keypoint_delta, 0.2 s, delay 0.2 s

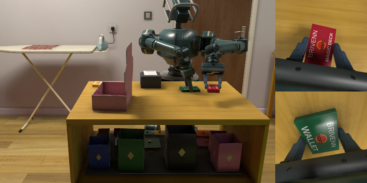R 300 468 1602, 23 97 1, -7 0 100, 72. L 377 395 1387, -8 78 -63, -99 1 14, 56. Base. Camera 483, 0 29 96, 100 0 0

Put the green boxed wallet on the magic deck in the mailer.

R489430504499501505501501496 L500500500505500499496500501 B500500500
